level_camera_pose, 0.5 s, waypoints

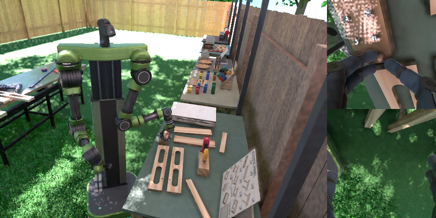R -323 1062 993, 19 94 -29, 1 -29 -96, 126, tips 0 -75 146, 12 74 147, -12 74 147. L 69 1029 1461, -25 97 1, 82 21 -53, 10, tips 0 13 144, 12 -14 147, -12 -14 147. Base. Camera 1867, 3 46 89, 100 -6 0
R419766498519594471501471404126t500500500i500500500m500500500 L517757615475597501582521447010t500500500i500500500m500500500 B500500500

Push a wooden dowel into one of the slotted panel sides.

L516757616474597501582522447019t500508503
